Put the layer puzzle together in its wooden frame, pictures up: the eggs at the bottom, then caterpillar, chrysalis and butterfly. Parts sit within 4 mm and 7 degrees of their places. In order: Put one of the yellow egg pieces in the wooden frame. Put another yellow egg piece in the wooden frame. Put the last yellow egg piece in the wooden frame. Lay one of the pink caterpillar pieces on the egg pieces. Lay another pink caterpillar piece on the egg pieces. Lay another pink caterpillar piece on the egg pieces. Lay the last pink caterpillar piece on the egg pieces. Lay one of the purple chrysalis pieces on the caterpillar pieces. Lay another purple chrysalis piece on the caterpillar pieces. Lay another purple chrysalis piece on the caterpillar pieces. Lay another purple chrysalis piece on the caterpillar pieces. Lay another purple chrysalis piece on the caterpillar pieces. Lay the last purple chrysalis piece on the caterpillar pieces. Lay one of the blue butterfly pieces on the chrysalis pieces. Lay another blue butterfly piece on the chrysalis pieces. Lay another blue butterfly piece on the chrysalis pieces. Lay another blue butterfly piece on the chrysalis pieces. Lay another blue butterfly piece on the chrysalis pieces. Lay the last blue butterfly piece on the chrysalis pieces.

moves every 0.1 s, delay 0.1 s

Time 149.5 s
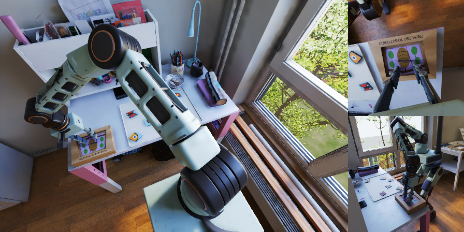C555 R397667333506599515411512455041e468551332 E478555

R499500498499500501500
R500500500497500501500
R500501501494500502500
R500502502492500503500
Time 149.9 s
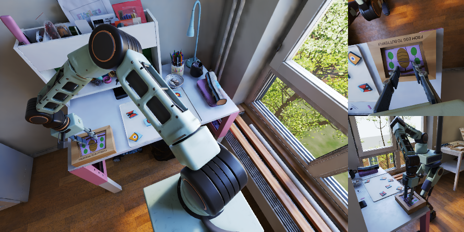C555 R397667332505599513411511455041e468552332 E478555

R501503502491500504500
R501503503491500503500
R501501502494500502500
R501500501498500501504
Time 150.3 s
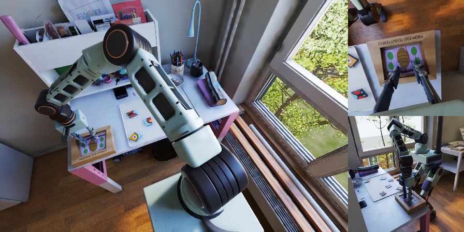C555 R397668333501600502411502454041e474555338 E478555

hold
hold
hold
hold
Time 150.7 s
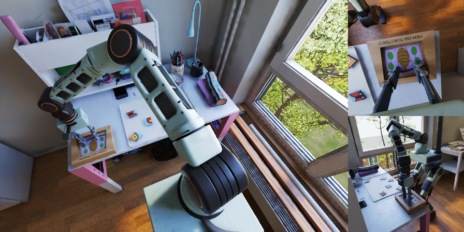C555 R398668334500600499411499454045e475555339 E478555

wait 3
R500492500500500500520
R500485500
R501485500e505495501
R503490501500502500500
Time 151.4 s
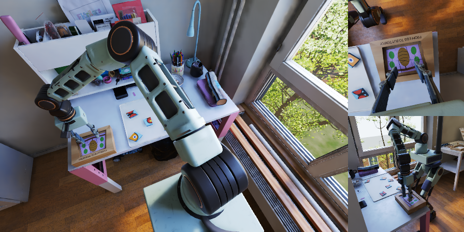C555 R398664334500600499411499454063e476553339 E478555

R512496505500508500500
R522498509500514500500
R535500514500521500500
R544500518500527500500
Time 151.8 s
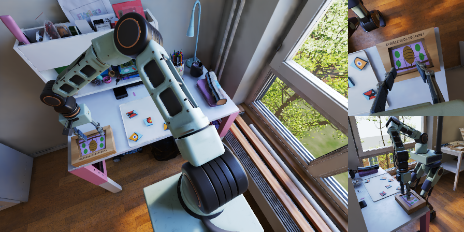C555 R403662336499600499407499464065e481549340 E478555

R550500520500531499500
R551500520500532499500
R549500519500531500500
R549499519500531500500e532482498
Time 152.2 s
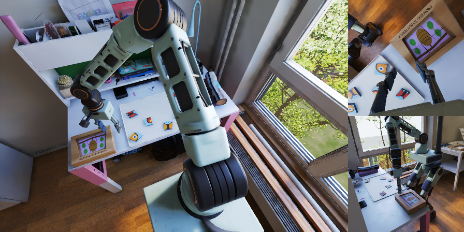C555 R426662345499600500401499514065e494539340 E478555

R550500520499531499500
R550500520499531499500
R550500520500532499500
R550500519500531499500
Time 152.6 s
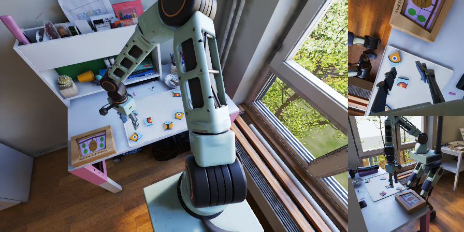C555 R448662354498600499418499558065e508531338 E478555

R550500519500531499500
R550500520500532499500
R550500520500532499500
R550500519500531499500
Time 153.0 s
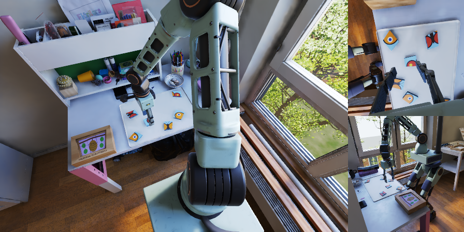C555 R470662362499600500455500589065e518525334 E478555

R550500520500531499500
R550500520500531499500
R548500520500530499500
R547500519500530499500e521500497
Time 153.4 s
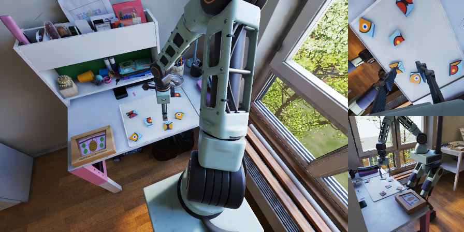C555 R491662371500600500500500600065e527522331 E478555

R539500515500524500500
R530500511500518500500
R516501507500510499500
R506503503500504499500
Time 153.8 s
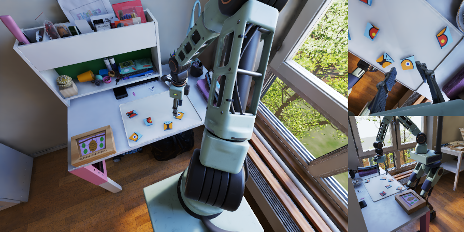C555 R506662376499600500531501595065e535523330 E478555

R501508501
R500513500
R500513500
R500510499
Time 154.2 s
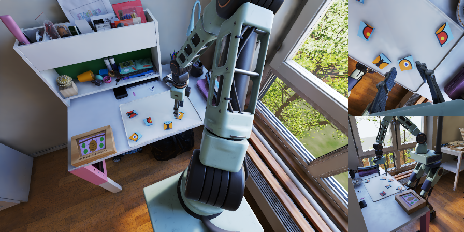C555 R508666377500600499534501594065e535525332 E478555

hold
hold
R500500500
hold
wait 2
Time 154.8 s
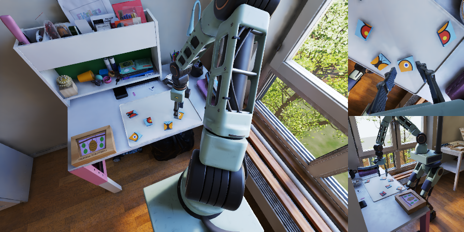C555 R508668377500600500534500594065e534526334 E478555

hold
R500504500
R501509501
R501514501501500501500
R501514501
R500510500
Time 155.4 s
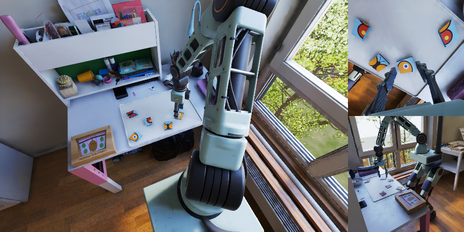C555 R508671377500600500534500594065e534528336 E478555

R499506501
R500502501
hold
R500500500500500500488
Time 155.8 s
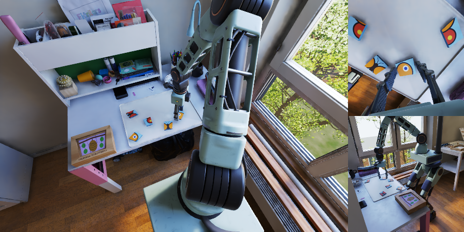C555 R508675378499600501534500594065e534530338 E478555

hold
hold
hold
hold
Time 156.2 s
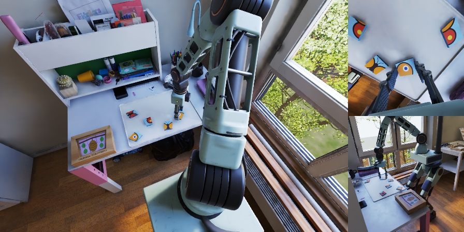C555 R508675378499600501534500594056e534530338 E478555

hold
R501492500500500500496
R500483499
R495473498500499500500
R488469495500498500500
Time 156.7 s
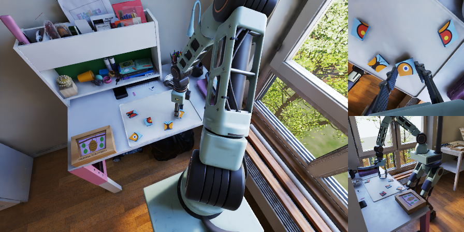C555 R508670377499600501534500594056e534528336 E478555

R477476491500496500500
R466487486500494500500
R457497483500492499500
R452499481501491499500
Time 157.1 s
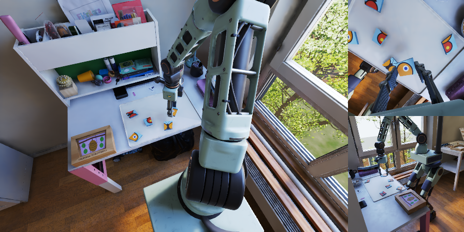C555 R496661373499600501527499596056e530521330 E478555

R451500481501491500500
R450500480501491501500
R450501480501491501500
R450500480501491500500
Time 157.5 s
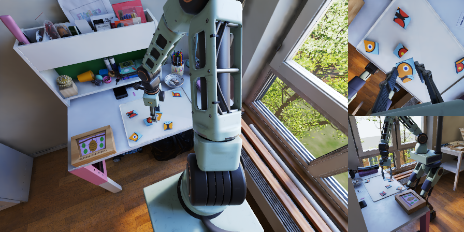C555 R477661366500600503516497599056e517520329 E478555

R451500481501491500500e474505500
R450500480501491501500
R451500481501491501500
R451500481501491500500
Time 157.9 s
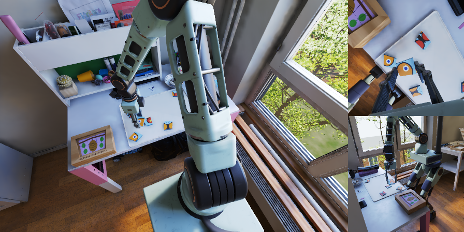C555 R453661356499600504500496600056e504522328 E478555

R450500481501491500500
R449500480501490501500
R450500480501490501500
R450500480501491501500
